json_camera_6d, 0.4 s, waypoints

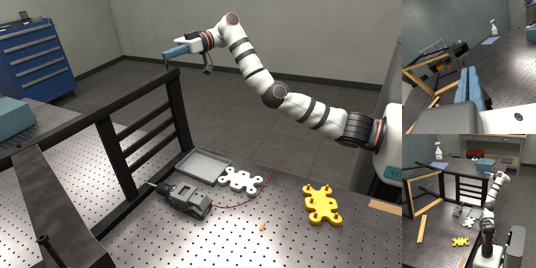R -104 -241 814, -84 43 -34, -49 -32 81, 3. Camera 627, -10 -82 -56
{"arm": {"position": [-0.104, -0.241, 0.814], "rotation": [-0.237, -0.847, -0.476, -0.494, -0.317, 0.810], "gripper": 0.003}}

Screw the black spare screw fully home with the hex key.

{"arm": {"position": [-0.105, -0.236, 0.812], "rotation": [-0.273, -0.841, -0.467, -0.148, -0.443, 0.884], "gripper": 0.000}}
